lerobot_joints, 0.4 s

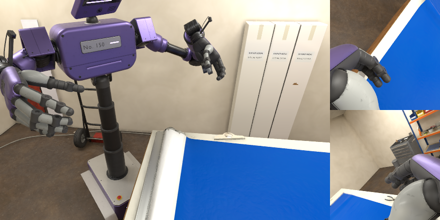R joints 43 64 -16 121 -118 53 -85, 796 -379 1518, 44 81 -38, 89 -46 5, 168, tips 26 -19 216, 37 182 218, 7 183 219, -22 184 213, -49 181 180. L joints 28 60 1 139 59 -100 156, 670 465 1384, 73 -56 -39, -18 -72 67, 100, tips 26 -16 218, 41 -140 219, 11 -144 219, -17 -70 116, -37 -68 104. Torso joints 656. Camera 1471 -507 1840, -69 51 -51, 60 80 -1
{"right_j1.pos": 42.7, "right_j2.pos": 64.1, "right_j3.pos": -16.5, "right_j4.pos": 121.1, "right_j5.pos": -118.4, "right_j6.pos": 52.8, "right_j7.pos": -84.8, "right_grip.pos": 100, "right_thumb_x.pos": 26.2, "right_thumb_y.pos": -18.5, "right_thumb_z.pos": 216.2, "right_index_x.pos": 36.9, "right_index_y.pos": 182.4, "right_index_z.pos": 218.3, "right_middle_x.pos": 7.0, "right_middle_y.pos": 183.1, "right_middle_z.pos": 219.3, "right_ring_x.pos": -21.9, "right_ring_y.pos": 183.8, "right_ring_z.pos": 212.8, "right_little_x.pos": -49.1, "right_little_y.pos": 180.7, "right_little_z.pos": 180.0, "left_j1.pos": 28.2, "left_j2.pos": 59.8, "left_j3.pos": 1.2, "left_j4.pos": 138.7, "left_j5.pos": 58.6, "left_j6.pos": -100.1, "left_j7.pos": 155.9, "left_grip.pos": 59, "left_thumb_x.pos": 26.5, "left_thumb_y.pos": -16.1, "left_thumb_z.pos": 217.6, "left_index_x.pos": 41.5, "left_index_y.pos": -140.2, "left_index_z.pos": 219.5, "left_middle_x.pos": 10.6, "left_middle_y.pos": -144.1, "left_middle_z.pos": 219.3, "left_ring_x.pos": -17.2, "left_ring_y.pos": -70.4, "left_ring_z.pos": 115.9, "left_little_x.pos": -37.1, "left_little_y.pos": -68.3, "left_little_z.pos": 104.4, "t1.pos": 655.9}

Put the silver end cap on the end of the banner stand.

{"right_j1.pos": 42.8, "right_j2.pos": 64.0, "right_j3.pos": -16.5, "right_j4.pos": 121.2, "right_j5.pos": -118.6, "right_j6.pos": 52.9, "right_j7.pos": -84.6, "right_grip.pos": 100, "right_thumb_x.pos": 26.1, "right_thumb_y.pos": -18.5, "right_thumb_z.pos": 216.2, "right_index_x.pos": 36.9, "right_index_y.pos": 182.3, "right_index_z.pos": 218.3, "right_middle_x.pos": 6.9, "right_middle_y.pos": 183.1, "right_middle_z.pos": 219.3, "right_ring_x.pos": -22.0, "right_ring_y.pos": 183.8, "right_ring_z.pos": 212.8, "right_little_x.pos": -49.1, "right_little_y.pos": 180.7, "right_little_z.pos": 180.0, "left_j1.pos": 18.9, "left_j2.pos": 58.4, "left_j3.pos": 2.8, "left_j4.pos": 135.1, "left_j5.pos": 58.2, "left_j6.pos": -100.0, "left_j7.pos": 160.5, "left_grip.pos": 39, "left_thumb_x.pos": 26.3, "left_thumb_y.pos": -33.1, "left_thumb_z.pos": 217.6, "left_index_x.pos": 41.5, "left_index_y.pos": -121.2, "left_index_z.pos": 219.5, "left_middle_x.pos": 10.6, "left_middle_y.pos": -124.0, "left_middle_z.pos": 219.3, "left_ring_x.pos": -17.3, "left_ring_y.pos": -70.6, "left_ring_z.pos": 115.5, "left_little_x.pos": -36.5, "left_little_y.pos": -68.2, "left_little_z.pos": 104.4, "t1.pos": 655.5}
